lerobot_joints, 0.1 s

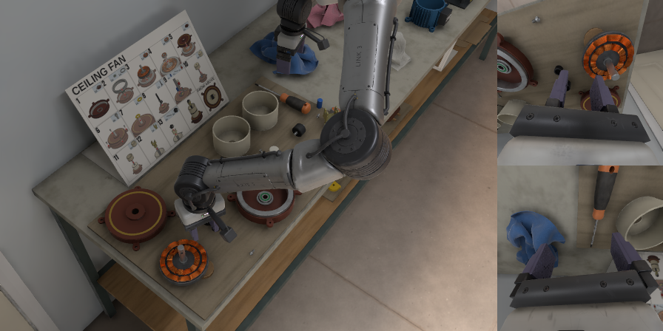R joints -41 9 -46 133 -23 -97 80, 60 -55 137, 0 0 -100, 67 74 0, 94. L joints 42 62 -74 91 66 -64 -47, 441 423 125, -1 0 -100, 98 19 -1, 39. Torso joints 560. Base. Camera 525 1046 1105, -18 -60 -78, -96 29 0
{"right_j1.pos": -40.8, "right_j2.pos": 8.6, "right_j3.pos": -45.6, "right_j4.pos": 133.0, "right_j5.pos": -23.1, "right_j6.pos": -96.8, "right_j7.pos": 80.4, "right_grip.pos": 100, "left_j1.pos": 41.8, "left_j2.pos": 61.6, "left_j3.pos": -73.8, "left_j4.pos": 91.1, "left_j5.pos": 66.3, "left_j6.pos": -64.4, "left_j7.pos": -47.2, "left_grip.pos": 41, "t1.pos": 560.2, "forward.pos": 0.0, "left.pos": 0.0, "turn_left.pos": 0.0}

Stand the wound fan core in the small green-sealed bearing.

{"right_j1.pos": -40.8, "right_j2.pos": 8.6, "right_j3.pos": -45.5, "right_j4.pos": 132.7, "right_j5.pos": -22.9, "right_j6.pos": -96.6, "right_j7.pos": 80.5, "right_grip.pos": 100, "left_j1.pos": 46.5, "left_j2.pos": 57.7, "left_j3.pos": -74.4, "left_j4.pos": 82.4, "left_j5.pos": 69.8, "left_j6.pos": -66.1, "left_j7.pos": -58.0, "left_grip.pos": 38, "t1.pos": 561.8, "forward.pos": -0.2, "left.pos": -0.1, "turn_left.pos": 0.0}
